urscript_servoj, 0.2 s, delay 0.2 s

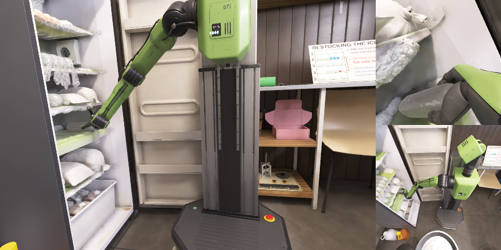R joints -36 53 43 -61 -144, -73 -810 685, 1 -94 -35, -100 -1 0, 40, tips 16 20 124, 21 75 125, 5 74 126, -13 68 122. Torso joints 592. Base. Camera 837 92 882, -94 -30 -19, -29 95 -5
servoj([-0.6344, 0.9206, 0.7505, -1.0657, -2.5176])
rq_move(149)
set_thumb([0.016, 0.020, 0.124])
set_index([0.021, 0.075, 0.125])
set_middle([0.005, 0.074, 0.126])
set_ring([-0.013, 0.068, 0.122])
set_torso([0.592])
set_base([0.000, 0.000, 0.0000])

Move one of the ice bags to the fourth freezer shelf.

servoj([-0.6331, 0.9185, 0.7485, -1.0624, -2.5181])
rq_move(128)
set_thumb([0.016, 0.015, 0.124])
set_index([0.021, 0.080, 0.126])
set_middle([0.004, 0.079, 0.126])
set_ring([-0.012, 0.073, 0.122])
set_base([0.000, 0.000, 0.0001])
